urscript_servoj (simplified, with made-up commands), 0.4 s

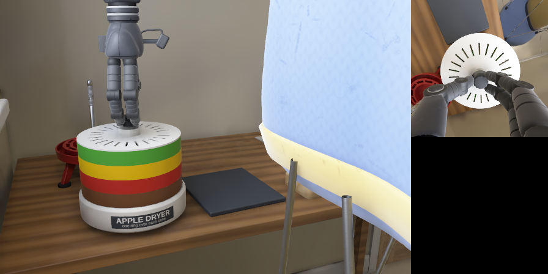R joints 98 6 -101 104 -78 5 36, 625 164 219, 0 0 -100, -89 46 0, 21, tips 0 -22 177, 15 20 178, -15 22 178. Torso joints 768. Base. Camera -141 389 400, 85 -44 -28, -46 -89 0
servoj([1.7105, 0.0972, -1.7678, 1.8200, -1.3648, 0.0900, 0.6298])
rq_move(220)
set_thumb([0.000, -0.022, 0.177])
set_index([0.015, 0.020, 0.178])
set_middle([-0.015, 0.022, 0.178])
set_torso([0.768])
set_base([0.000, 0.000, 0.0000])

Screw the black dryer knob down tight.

servoj([1.7087, 0.1017, -1.7656, 1.8287, -1.3587, 0.0827, 1.3797])
rq_move(245)
set_thumb([0.000, -0.009, 0.171])
set_index([0.015, 0.012, 0.175])
set_middle([-0.015, 0.011, 0.175])
set_torso([0.767])
set_base([0.000, 0.000, 0.0001])
